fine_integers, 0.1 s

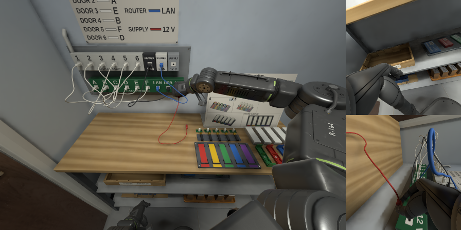R 595 -276 1013, 64 -30 -71, 42 91 0, 2, tips 13 28 105, 14 48 105, 5 38 53, -9 35 47, -18 35 43. L 264 16 661, -23 -32 -92, -97 13 20, 81, tips 13 10 103, 18 -89 104, 3 -90 105, -11 -90 102, -24 -88 86. Base. Head -24 40. Camera 129 -36 1325, 70 -31 -64, -41 -91 0
59521,-27602,101295,5115,23088,-2122,207,1284,2801,10452,1371,4769,10550,525,3768,5300,-853,3531,4693,-1805,3486,4260,26439,1616,66130,18407,-20312,1120,8060,1266,1029,10332,1774,-8901,10426,333,-8950,10525,-1054,-9013,10209,-2366,-8786,8575,0,0,0,-4203,6985

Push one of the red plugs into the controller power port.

60970,-28203,103493,5119,23088,-2124,0,1356,3941,10063,1542,3643,10140,522,3772,5295,-886,3469,4749,-1768,3486,4259,26456,1627,66129,18404,-20311,1140,8060,1262,1028,10332,1776,-8898,10428,330,-8947,10526,-1057,-9014,10208,-2367,-8784,8576,9,-3,-1,-4190,6989
